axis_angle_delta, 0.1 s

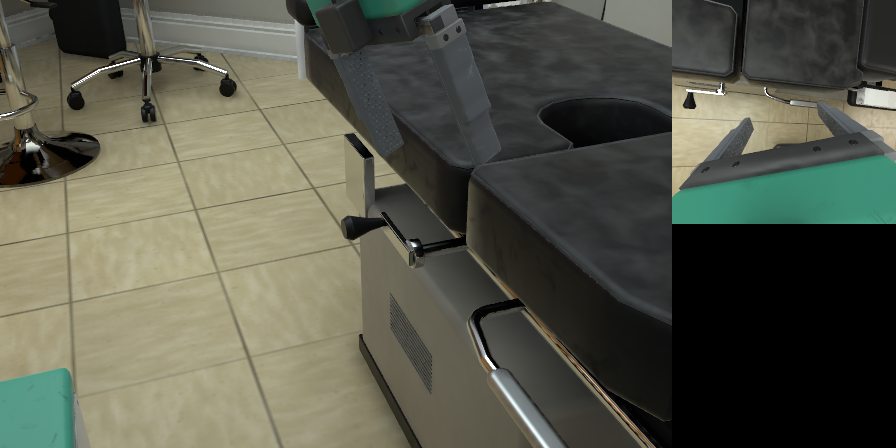R 484 290 639, 32 -18 -93, 29 -92 27, 110. Camera 237 -252 896, 25 84 -49, 95 -31 -4

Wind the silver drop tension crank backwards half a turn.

position: -1.5 4.3 -3.6; rotation: -0.47 -0.58 0.66 14.3; gripper: 9.8
